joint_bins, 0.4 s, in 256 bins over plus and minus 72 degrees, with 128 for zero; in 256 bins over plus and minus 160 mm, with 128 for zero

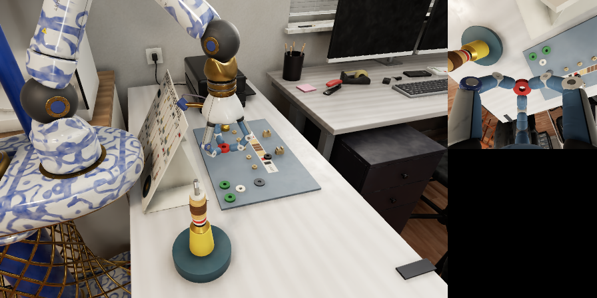R joints -27 24 -57 116 26 53 -78, 427 -137 218, 2 0 -100, 83 56 2, 25, tips 0 -21 132, 17 9 132, -18 10 132. Torso joints 577. Base. Camera 284 -670 607, 21 79 -57, 96 -27 -1

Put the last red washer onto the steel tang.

139 115 121 125 113 138 111 18 128 128 128 128 128 128 128 128 128 128 128 128 128
